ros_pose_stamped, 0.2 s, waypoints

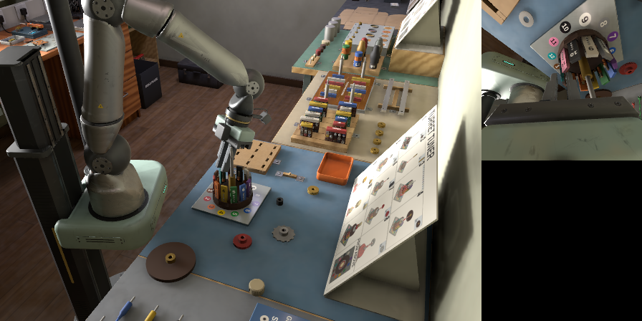R 337 10 86, -29 -23 -93, 63 -78 0, 15. Base. Camera 433 -862 703, -5 82 -57, 100 5 -1
pose: {position: {x: 0.3374, y: 0.0103, z: 0.0857}, orientation: {x: 0.926, y: 0.325, z: -0.181, w: 0.063}}
gripper: {position: 0.0145}
base: {forward: 0.0000, left: 0.0000, turn_left: 0.000}

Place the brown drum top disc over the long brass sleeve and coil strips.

pose: {position: {x: 0.3332, y: 0.0071, z: 0.1065}, orientation: {x: 0.928, y: 0.326, z: -0.172, w: 0.061}}
base: {forward: 0.0001, left: 0.0001, turn_left: 0.000}
